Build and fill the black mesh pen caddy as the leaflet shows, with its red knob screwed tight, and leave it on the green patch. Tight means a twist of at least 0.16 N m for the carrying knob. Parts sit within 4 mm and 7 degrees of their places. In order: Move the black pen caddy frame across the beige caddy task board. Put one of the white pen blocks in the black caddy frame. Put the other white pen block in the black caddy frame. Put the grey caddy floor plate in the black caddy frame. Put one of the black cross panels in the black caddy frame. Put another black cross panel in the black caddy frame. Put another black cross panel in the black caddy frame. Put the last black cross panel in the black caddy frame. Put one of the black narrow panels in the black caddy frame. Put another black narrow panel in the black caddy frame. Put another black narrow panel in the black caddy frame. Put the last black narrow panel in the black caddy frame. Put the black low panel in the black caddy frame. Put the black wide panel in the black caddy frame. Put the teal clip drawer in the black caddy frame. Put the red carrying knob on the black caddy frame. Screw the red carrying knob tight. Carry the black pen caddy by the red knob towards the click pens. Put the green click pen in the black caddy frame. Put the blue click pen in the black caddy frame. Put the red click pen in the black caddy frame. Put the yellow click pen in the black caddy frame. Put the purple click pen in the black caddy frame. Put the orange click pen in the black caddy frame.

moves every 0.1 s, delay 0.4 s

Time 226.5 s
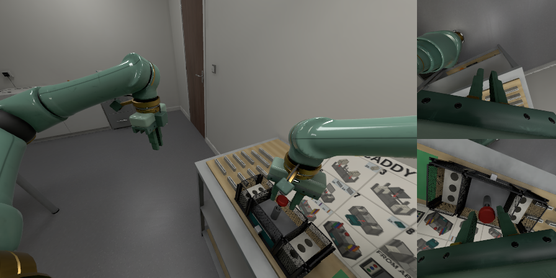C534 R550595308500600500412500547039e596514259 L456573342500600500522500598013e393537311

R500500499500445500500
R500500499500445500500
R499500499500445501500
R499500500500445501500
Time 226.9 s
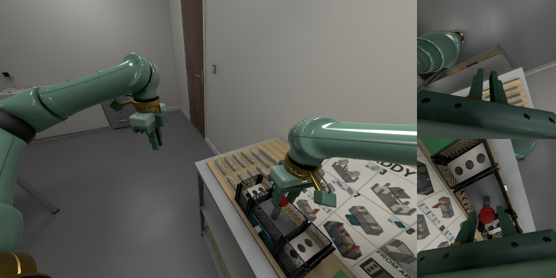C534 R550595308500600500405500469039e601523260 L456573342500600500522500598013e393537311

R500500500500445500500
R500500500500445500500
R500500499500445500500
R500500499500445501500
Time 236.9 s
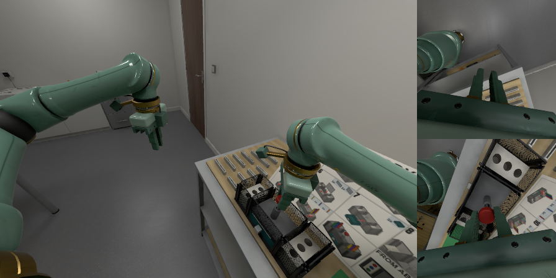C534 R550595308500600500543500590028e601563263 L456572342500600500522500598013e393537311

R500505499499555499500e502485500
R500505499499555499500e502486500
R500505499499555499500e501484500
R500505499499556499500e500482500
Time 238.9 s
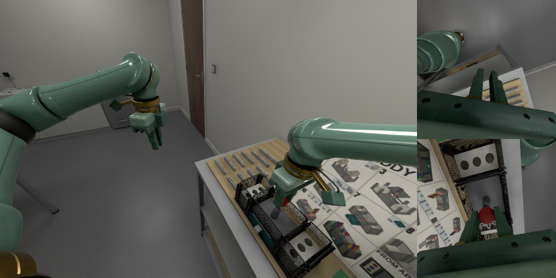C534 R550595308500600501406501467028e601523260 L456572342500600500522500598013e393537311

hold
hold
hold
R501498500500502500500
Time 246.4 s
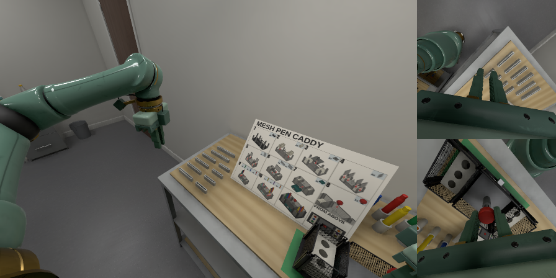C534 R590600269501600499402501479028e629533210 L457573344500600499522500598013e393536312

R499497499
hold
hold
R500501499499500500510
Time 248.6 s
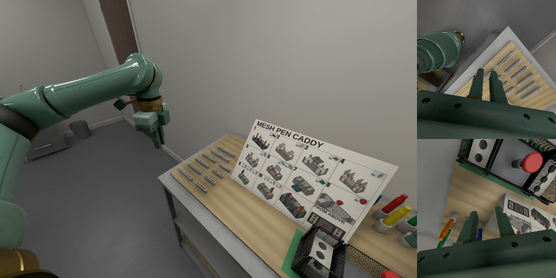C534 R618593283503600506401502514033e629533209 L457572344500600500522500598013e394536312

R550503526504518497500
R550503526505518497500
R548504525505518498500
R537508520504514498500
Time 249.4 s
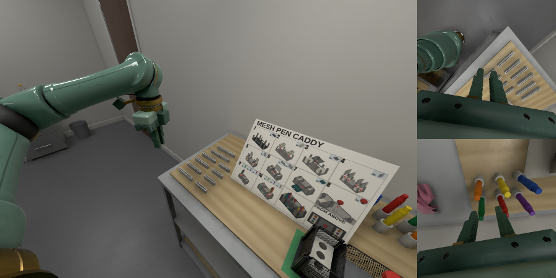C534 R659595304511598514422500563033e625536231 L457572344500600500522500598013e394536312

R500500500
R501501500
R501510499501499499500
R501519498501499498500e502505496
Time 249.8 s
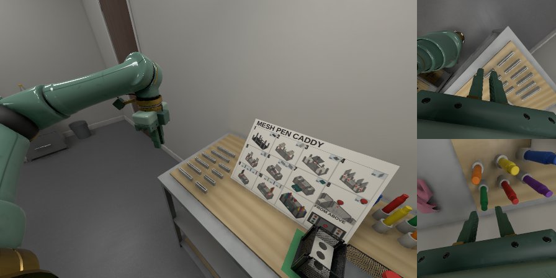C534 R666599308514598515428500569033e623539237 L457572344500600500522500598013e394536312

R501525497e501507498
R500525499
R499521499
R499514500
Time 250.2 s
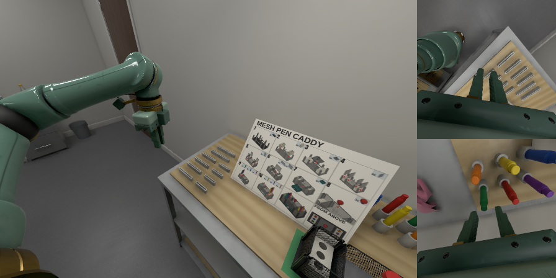C534 R667602308515598516427500569033e623541236 L457572344500600499522500598013e394536312

R500507499
hold
hold
R500499500500500500467
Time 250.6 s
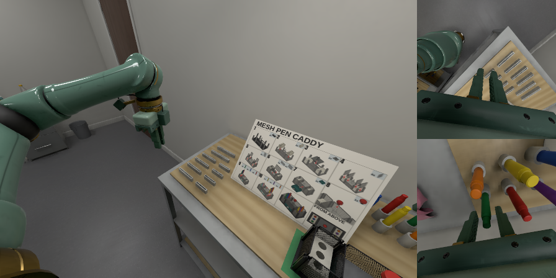C534 R667612307516597516427501569033e623545237 L457573344500600499522500598013e394536312

hold
hold
hold
hold
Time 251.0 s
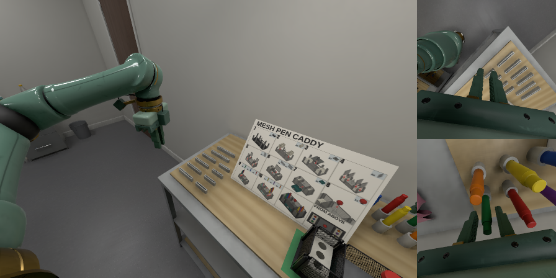C534 R667613307516597516427501569033e623545237 L457573344500600500522500598013e394536312

hold
R499486500
R499472500
R500463499
R499461499
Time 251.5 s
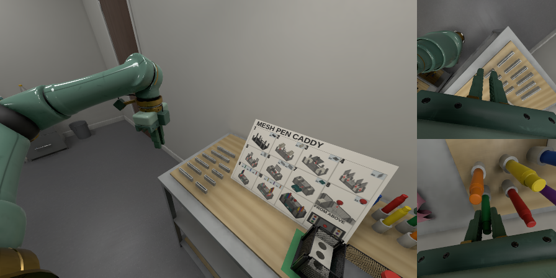C534 R667613307516597516427501569016e623545237 L457573344500600500522500598013e394536312

R495456498
R489452497500499500500e501475491
R482452494e501473486 Le500500501
R474455492499498500500
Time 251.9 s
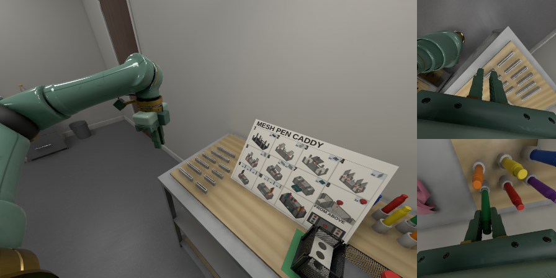C534 R667599307516597516427501569016e624539235 L457573344500600500522500598013e394536312

R466463489499497501500
R458472488499497501500
R453487486499497501500
R450498484499496501500
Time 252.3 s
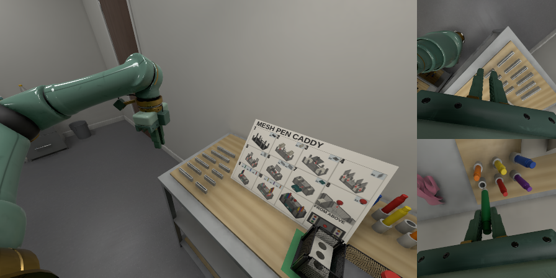C534 R661582306516597517426501568016e624531231 L457573344500600499522500598013e394536312

R448504484499496501500
R447505484499496501500
R447505484499496502500
R447505484499496502500e499493492
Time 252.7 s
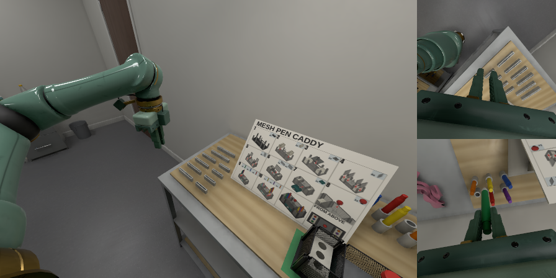C534 R643573301516597517423501564016e625525222 L457573344500600499522500598013e394536312

R447505484499496501500
R447504484500496501500
R447505484499496501500
R448505485499496501500
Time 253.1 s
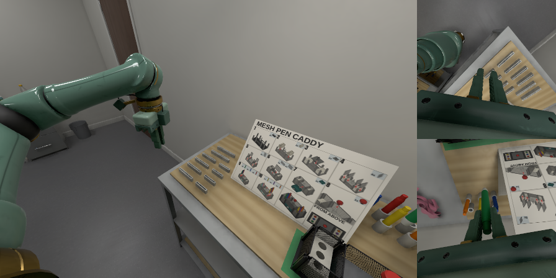C534 R619575294514597518419501559016e626523214 L457573344500600499522500598013e394536312

R448505485499496501500
R447504484499496501500
R447505484499496501500
R450506485500496501500
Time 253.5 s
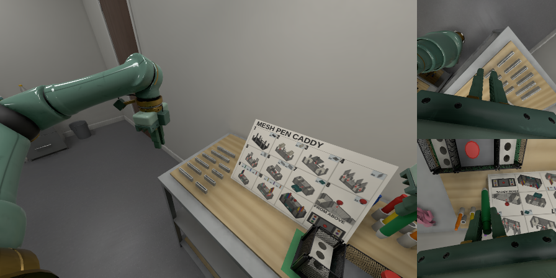C534 R600577288513597518416501555016e625520214 L457573344500600499522500598013e394536312

R462511488500497502500
R476514492
R488511496499499501500
hold
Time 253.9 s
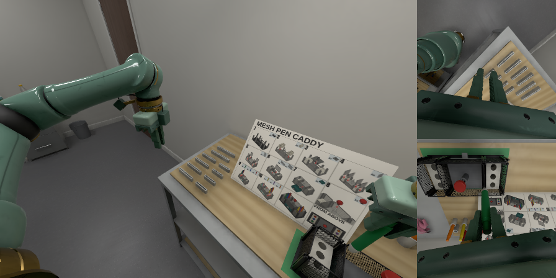C534 R576579282512598519413501550016e621513222 L457573344500600499522500598013e394536312

hold
hold
R498505501502500500500
R496512503
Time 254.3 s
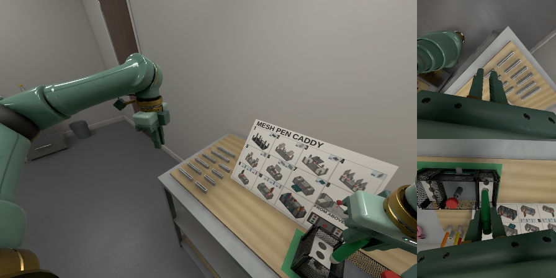C534 R570583280511598518412501548016e619512227 L457573344500600499522500598013e394536312

R496522503502499500500
R498529501
R500529499
R500524499500500500500
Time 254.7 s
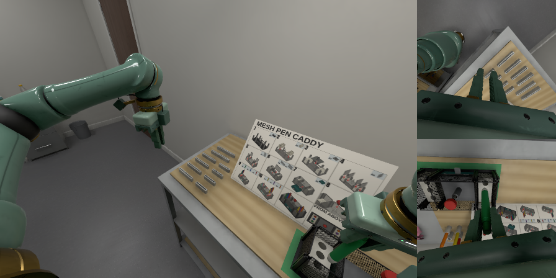C534 R569585281511597520412500548016e619513228 L457573344500600500522500598013e394536312

R500520499
R500519500
R500524500
R500529500
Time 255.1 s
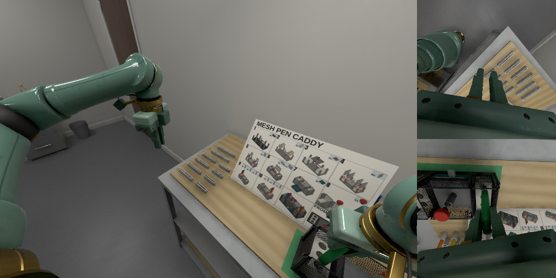C534 R568597281511597520412500547016e620520233 L457573344500600500522500598013e394536312

R500524500
R499515499
R499507499
hold
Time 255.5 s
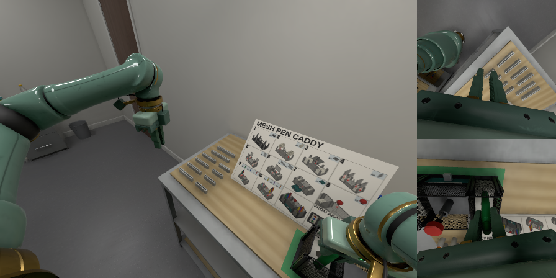C534 R569607281511597520412500547016e620526237 L457573344500600500522500598013e394536312

hold
hold
R500503499500500501511
hold
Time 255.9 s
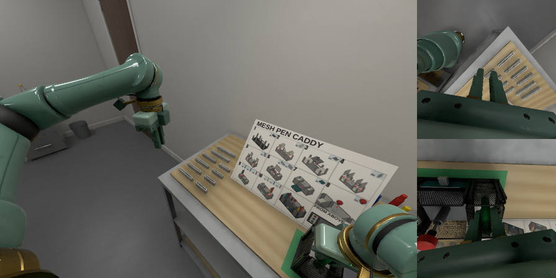C534 R569611281511597521412500548016e620528238 L457573344501600500522500598013e394536313

hold
hold
hold
hold
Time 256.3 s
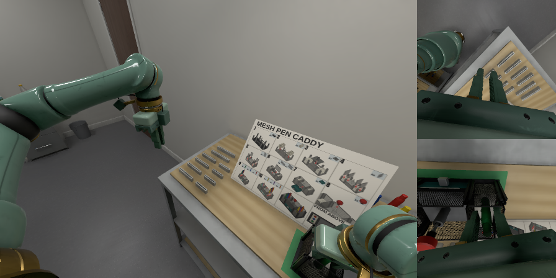C534 R569611281511597521412500547027e620529238 L457573344500600499522500598013e394536312

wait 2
R500484500
R500467500
R502455500
R505454501500498500500
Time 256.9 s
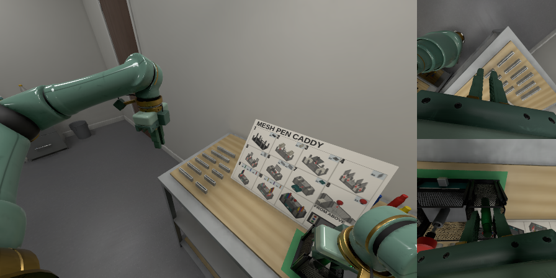C534 R569612281510597521412499547027e620529238 L457573344500600500522500598013e394536312

R517470506501491500500
R530489510501485500506
R537500512502482500500
R537501512502481500500
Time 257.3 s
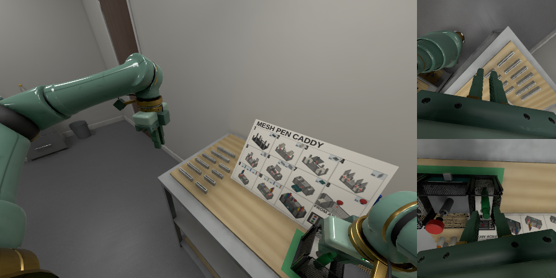C534 R569600281510597521412499547027e620522233 L457573344500600499522500598013e394536312

R537502512503481500500
R537502511503481500500
R537502511503481499500
R536502512503481499500
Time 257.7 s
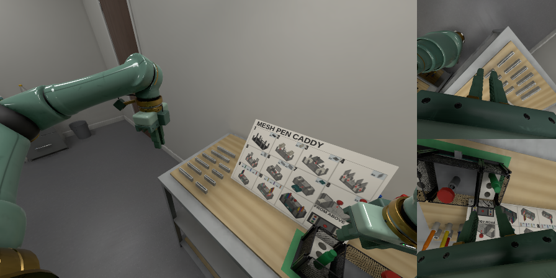C534 R581593285505597525404498527033e627527218 L457573344500600499522500598013e394536312

R536501512503482500500
R536501511503482500500
R536501511503481500500
R536502512503481500500
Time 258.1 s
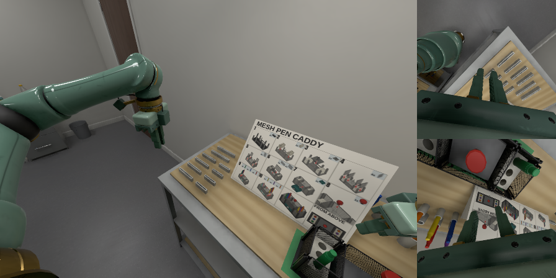C534 R597594290498596529400498499033e629534209 L457573344501600500522500598013e394536312

R536502512503481499500
R535502513503481499500e500501511
R532502517502481500500
R529501525503482500500
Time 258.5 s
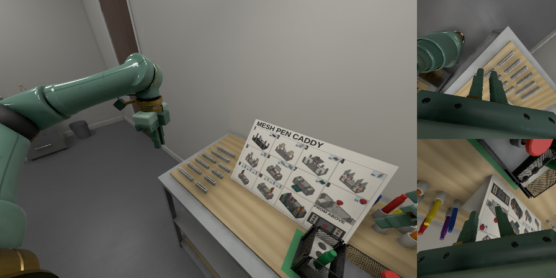C534 R612594295489595530404498472033e630538208 L457573344500600500522500598013e394536312

R524501535503481500500
R518502541502482500500
R511507536502486500500
R506511525501491500500
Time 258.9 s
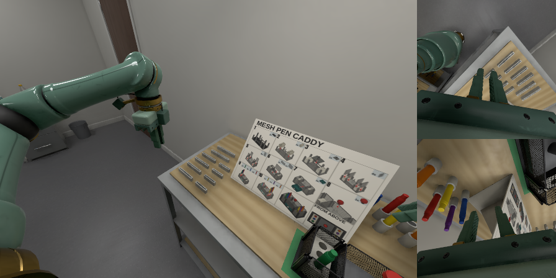C534 R625594300482594529413499450033e630538212 L456572344500600500522500598013e394536312

R503508512501496500500
R501503504
hold
R499500500500500499500
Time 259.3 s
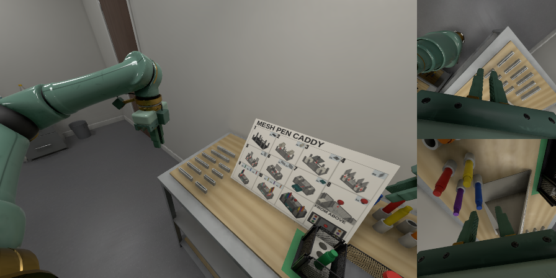C534 R633596315473593526428499430033e625541232 L457572343500600500522500598013e394535312

R499501500
R499510499501500499500
R498520499
R499526499501500499500
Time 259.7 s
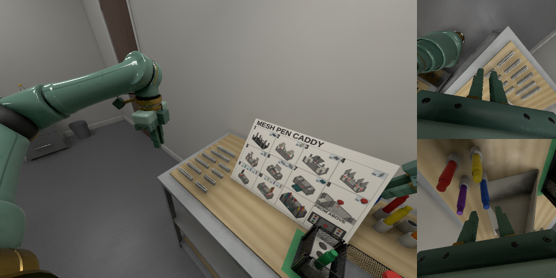C534 R634598318472592526431500428033e623543237 L457572344500600500522500598013e394536312

R500526500e498509500
R500520499
R500513499
R499508499
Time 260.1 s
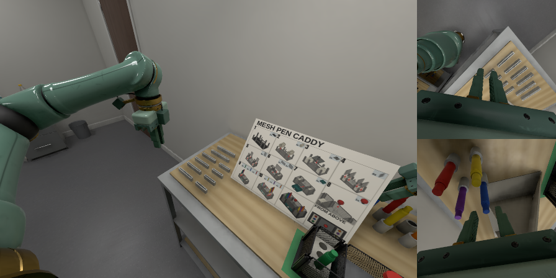C534 R634602318473593527431501428033e623545236 L457572344500600500522500598013e394536312

hold
hold
hold
R500499500500500500467
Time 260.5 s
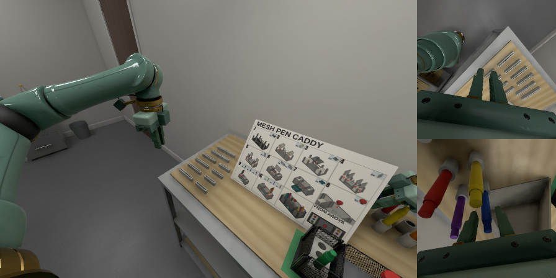C534 R634613318474593527431502427033e623549237 L457573344500600499522500598013e394536312

hold
hold
hold
hold
hold
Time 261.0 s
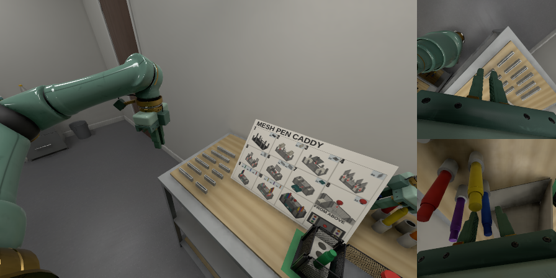C534 R634613319474593527431502428031e623549237 L457573344500600500522500598013e394536312

R500485499
R500470499
R499459499
R498458497500499500500
R491460486500494500500e505478484
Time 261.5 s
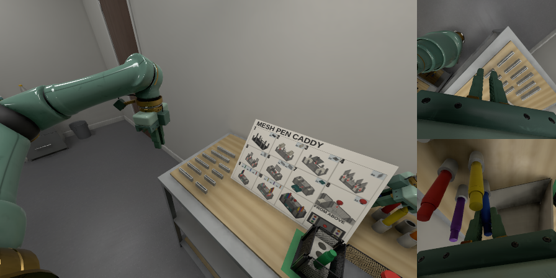C534 R634612318474593527431502427016e623549237 L457573344500600499522500598013e394536312

R482464473500488500500
R475471461499483500500
R470477456499480501500
R466482460499479501500
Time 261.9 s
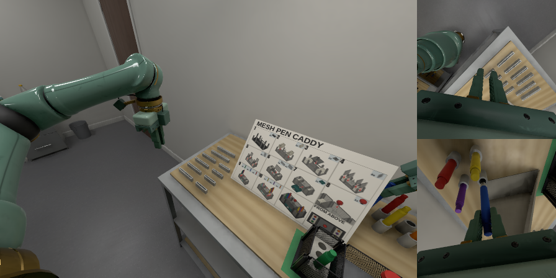C534 R633596318474593527432502427016e624543235 L457573344500600499522500598013e394536312

R463486467498479501500
R458491475498479501500
R455494482499479501500
R454496486499479501500
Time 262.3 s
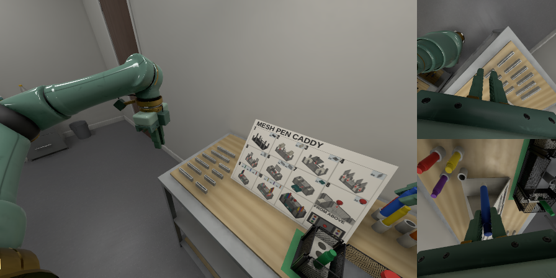C534 R622585302469593520451503413016e628537222 L457573344500600499522500598013e394536312

R453497488499479501500e498493511
R452498489499479500500
R452497490499480500500
R452497490499480501500
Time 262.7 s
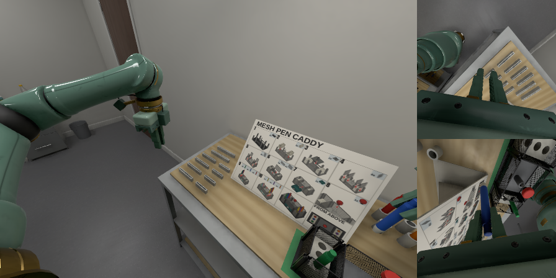C534 R605581293465593509479502402016e629536216 L457573344500600499522500598013e394536312

R455498490500480501500
R465505492500484501500
R477511494500490501500
R488509497
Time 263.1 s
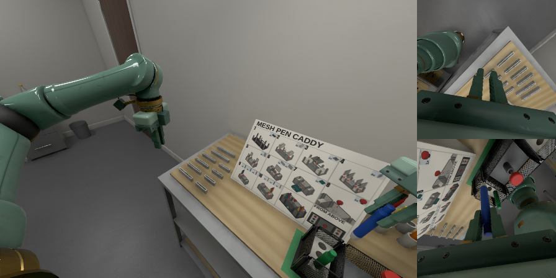C534 R585580288464593497508500400016e628534221 L457573344500600499522500598013e394536312

R496503498500499500500
hold
hold
hold
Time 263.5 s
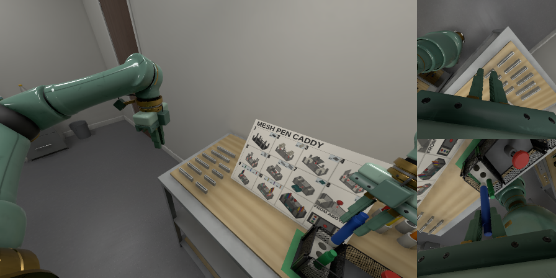C534 R572583286465593490528500404016e626534227 L457573344500600499522500598013e394536312

hold
R501500500
R501500501
hold
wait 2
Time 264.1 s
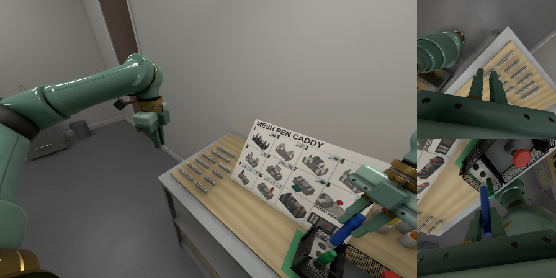C534 R572583285465593490528500404016e626534228 L457573344500600500522500598013e394536312

R500506497
R500514496501500501500
R500523497
R500528498
R500527499
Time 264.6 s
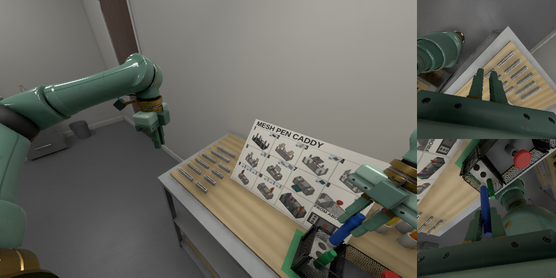C534 R572583286465593490528500404016e626534228 L457573344500600499522500598013e394536312

R500523500e500509502
R500520500e500506501
R500519500
R500523499
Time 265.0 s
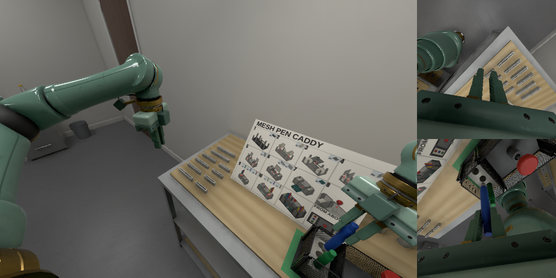C534 R572594285464593490528501404016e627541227 L457573344500600500522500598013e394536312

R499528499
R499523500
R500514500
R500506499
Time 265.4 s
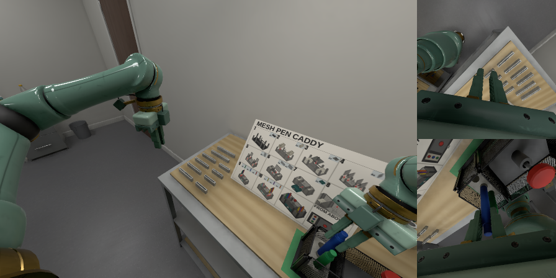C534 R572601285464593490528501404016e627543228 L457573344500600500522500598013e394536312

R500503499
hold
hold
R500503499500500500511
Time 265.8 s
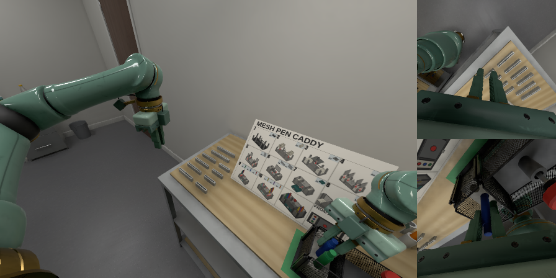C534 R572611285464593490528501404016e626548228 L457573344500600499522500598013e394536312

hold
hold
hold
hold
